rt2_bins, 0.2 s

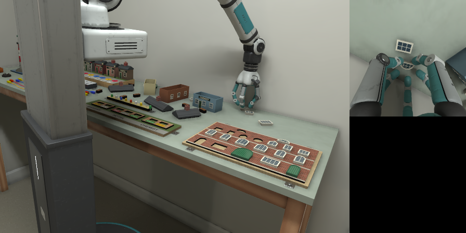R 695 -114 885, 0 0 -100, -1 100 0, 42, tips 0 -29 147, 27 -9 147, 17 23 146, -17 23 147, -27 -9 147. Base. Camera -316 -819 1244, 61 71 -35, 77 -63 6

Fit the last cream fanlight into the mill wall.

0 128 127 126 128 128 114 187 128 128 128 128 128 128 128 128 128 128 128 128 128 128 128 128 128 128
